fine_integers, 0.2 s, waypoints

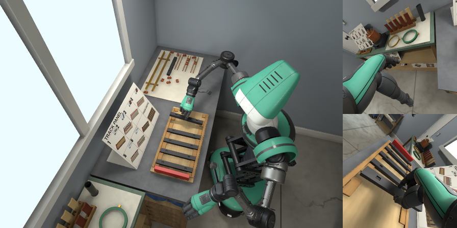R 451 -187 887, 18 12 -98, 39 90 19, 9, tips 15 32 124, 15 67 125, 7 45 63, -10 42 56, -22 41 51. L 515 386 1026, 1 -1 -100, -99 -17 -1, 96, tips 15 12 123, 21 -106 124, 4 -106 125, -13 -107 122, -28 -104 102. Base. Camera 662 646 2046, -8 -60 -80, -99 14 0
45121,-18679,88734,6152,29117,2383,874,1494,3205,12430,1477,6681,12498,664,4478,6325,-1023,4177,5610,-2171,4147,5112,51534,38624,102591,-24023,20215,-181,9600,1509,1199,12309,2110,-10567,12423,397,-10621,12530,-1254,-10690,12154,-2815,-10439,10221,0,0,0

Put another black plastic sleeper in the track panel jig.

45253,-17050,87101,5720,29098,2523,0,1597,4563,12039,1687,5376,12134,664,4486,6327,-1046,4200,5593,-2111,4091,5171,51494,38601,102622,-24024,20218,-193,9600,1506,1199,12309,2112,-10567,12423,397,-10621,12530,-1256,-10690,12154,-2816,-10438,10221,3,-3,0
